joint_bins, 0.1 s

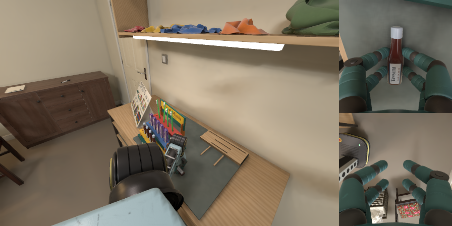R joints 21 115 -20 97 113 -89 72, 365 -527 361, 1 -2 -100, 28 -96 2, 24, tips 19 -20 131, 19 20 131, -19 20 131, -19 -20 131. L joints -9 -2 45 114 5 -106 158, 265 455 27, 1 1 -100, 93 37 1, 16, tips 19 17 130, 19 -16 130, -19 -20 131, -19 19 131. Torso joints 754. Base. Head 70 34. Camera 82 82 693, 28 78 -56, 94 -34 0

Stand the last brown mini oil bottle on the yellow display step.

128 128 128 128 128 128 128 55 128 128 128 128 128 128 128 128 128 128 128 128 128 130 129 133 129 121 125 3 128 128 128 128 127 129 128 127 129 128 129 129 128 128 128 128 128 128
